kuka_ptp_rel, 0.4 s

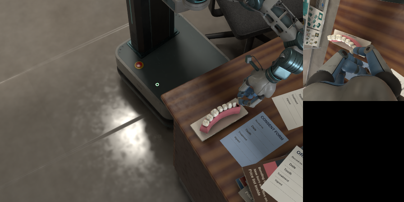R joints 22 -31 59 66 65 64 -104, 606 -175 114, -30 -44 -85, 49 69 -53, 0, tips 0 22 128, 12 0 157, 0 -18 95, -13 0 158. Torso joints 577. Base. Camera 1132 -944 1737, -39 27 -88, 62 78 -3

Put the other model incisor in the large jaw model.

PTP_REL {A1 0.34, A2 -0.51, A3 0.42, A4 -0.03, A5 -0.68, A6 -0.08, A7 0.90}
